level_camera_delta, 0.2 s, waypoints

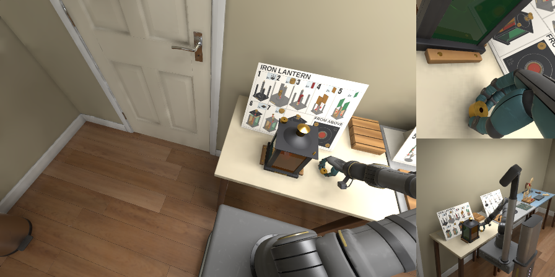R 485 732 330, 0 100 0, -21 0 98, 18, tips 13 24 104, 20 55 105, 5 54 105. Base. Head 16 56. Camera 748, 0 83 56, 100 0 0

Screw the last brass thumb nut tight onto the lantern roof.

R500496500500500500486t500509498i499495499m500495498 B500500500 E500500
